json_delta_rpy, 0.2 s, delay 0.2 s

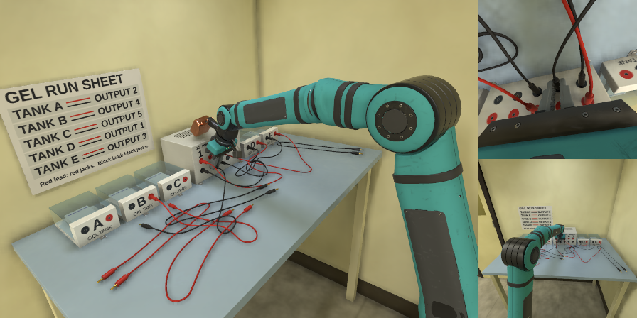R 840 -320 54, 47 -10 -88, 21 98 0, 11. Camera 259 506 505, 46 -80 -40, -88 -47 -7

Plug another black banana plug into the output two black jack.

{"arm": {"position": {"x": -1.5, "y": 0.5, "z": 0.1}, "grip": 0.00}}
